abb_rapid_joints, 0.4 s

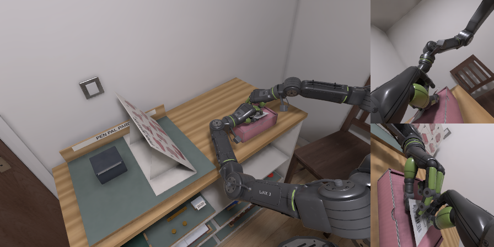R joints 74 14 -74 69 57 -44 -3, 652 46 84, 36 4 -93, 53 81 24, 3, tips 15 38 124, 23 56 126, 6 57 126, -10 40 66, -21 39 60. L joints 48 22 -32 57 128 -70 -88, 581 60 99, 13 -81 -57, -5 57 -82, 7, tips 15 -31 125, 16 -63 126, 7 -43 74, -10 -40 66, -21 -39 59. Torso joints 386. Base. Camera -82 569 785, 74 -17 -66, -33 -94 -12
T_ROB_R: MoveAbsJ [74.2,13.7,-73.8,69.2,57.5,-43.8,-2.7], vmax, fine, tool0;
T_ROB_R: g_MoveTo 3.0;
T_ROB_R: Set_thumb [14.5,38.3,124.2];
T_ROB_R: Set_index [23.3,56.1,125.7];
T_ROB_R: Set_middle [6.1,56.5,125.6];
T_ROB_R: Set_ring [-9.7,40.3,65.7];
T_ROB_R: Set_little [-21.5,39.2,59.6];
T_ROB_L: MoveAbsJ [48.1,22.0,-31.9,57.3,128.2,-69.9,-87.7], vmax, fine, tool0;
T_ROB_L: g_MoveTo 7.3;
T_ROB_L: Set_thumb [14.6,-30.6,124.6];
T_ROB_L: Set_index [15.8,-62.6,125.6];
T_ROB_L: Set_middle [6.7,-43.1,73.9];
T_ROB_L: Set_ring [-10.0,-40.3,65.9];
T_ROB_L: Set_little [-21.1,-39.2,59.4];
Set_torso [385.8];
Set_base [0.0,0.0,0.0];

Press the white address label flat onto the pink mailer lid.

T_ROB_R: MoveAbsJ [73.8,13.8,-74.0,69.1,57.5,-43.7,-2.8], vmax, fine, tool0;
T_ROB_R: g_MoveTo 13.7;
T_ROB_R: Set_thumb [18.5,27.2,126.1];
T_ROB_R: Set_index [23.2,56.1,125.7];
T_ROB_R: Set_middle [6.1,56.7,125.7];
T_ROB_R: Set_little [-21.0,39.3,59.1];
T_ROB_L: MoveAbsJ [46.2,23.9,-31.2,60.6,128.5,-69.7,-86.7], vmax, fine, tool0;
T_ROB_L: g_MoveTo 7.0;
T_ROB_L: Set_thumb [14.4,-30.9,124.6];
T_ROB_L: Set_index [15.8,-62.5,125.6];
T_ROB_L: Set_middle [6.6,-43.2,74.0];
T_ROB_L: Set_ring [-10.1,-40.2,65.9];
T_ROB_L: Set_little [-21.4,-39.3,58.8];
